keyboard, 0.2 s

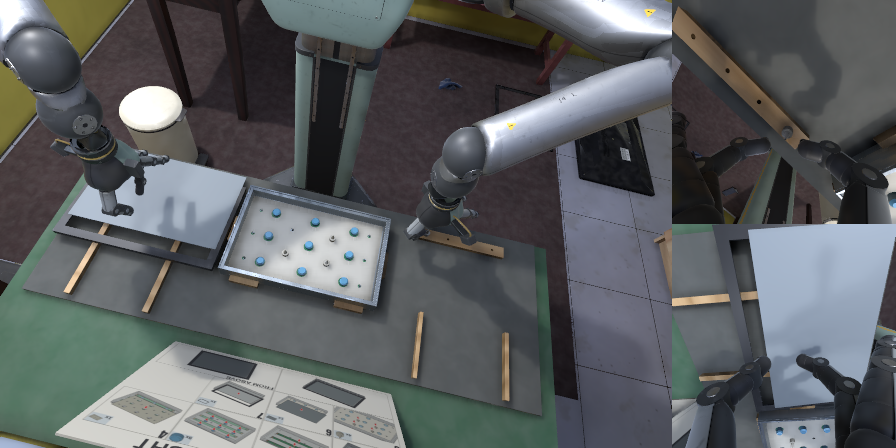R -326 661 387, 0 100 0, 21 0 98, 28, tips 0 -24 145, 23 101 131, 0 22 147, -23 101 131. L 289 724 386, 16 98 8, -87 18 -46, 27, tips 0 23 129, 23 -102 129, 0 -22 131, -23 -103 129. Base. Camera 1608, 9 88 47, 99 -11 0

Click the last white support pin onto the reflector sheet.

L> d1 f16 x1
